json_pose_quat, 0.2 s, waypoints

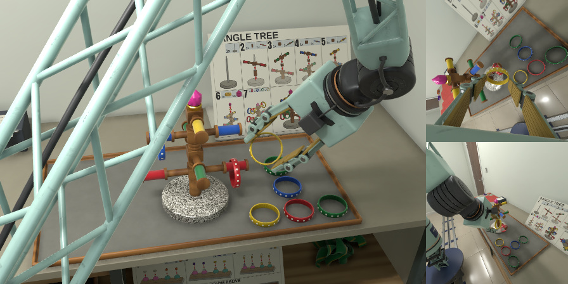R 613 -481 1017, 50 36 -79, -52 -60 -61, 71. Camera -222 -197 1642, 80 -16 -57, -19 -98 1
{"arm": {"position": [0.613, -0.481, 1.017], "rotation": [0.275, -0.877, 0.354, -0.175], "gripper": 0.071}}

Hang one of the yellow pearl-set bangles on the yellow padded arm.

{"arm": {"position": [0.588, -0.453, 1.032], "rotation": [0.286, -0.880, 0.299, -0.232], "gripper": 0.061}}
